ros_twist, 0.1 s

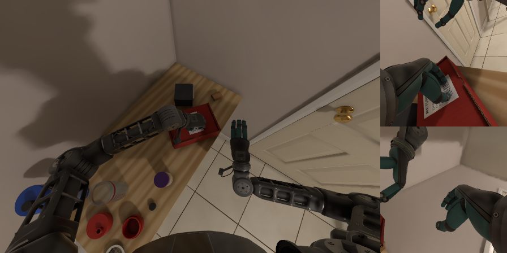R 399 -208 1035, 94 -26 -21, 28 29 92, 42, tips 14 18 124, 21 75 125, 4 75 125, -12 75 122. L 451 -48 921, 11 2 -99, -24 97 -1, 29, tips 15 -25 124, 21 -68 125, 4 -69 125, -13 -70 121. Base. Camera 217 -4 1521, 38 -3 -93, -7 -100 0

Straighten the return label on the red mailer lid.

right_twist: {linear: {x: 0.000, y: 0.000, z: 0.000}, angular: {x: 0.00, y: 0.00, z: 0.00}}
right_gripper: {position: 0.042}
right_thumb: {thumb_x: 0.000, thumb_y: 0.000, thumb_z: 0.000}
right_index: {index_x: 0.000, index_y: 0.000, index_z: 0.000}
right_middle: {middle_x: 0.000, middle_y: 0.000, middle_z: 0.000}
right_ring: {ring_x: 0.000, ring_y: 0.000, ring_z: 0.000}
left_twist: {linear: {x: -0.022, y: -0.003, z: -0.002}, angular: {x: 0.00, y: 0.00, z: 0.00}}
left_gripper: {position: 0.031}
left_thumb: {thumb_x: 0.000, thumb_y: 0.000, thumb_z: 0.000}
left_index: {index_x: 0.000, index_y: 0.000, index_z: 0.000}
left_middle: {middle_x: 0.000, middle_y: 0.000, middle_z: 0.000}
left_ring: {ring_x: 0.000, ring_y: 0.000, ring_z: 0.000}
cmd_vel: {linear: {x: 0.000, y: 0.000}, angular: {z: 0.00}}
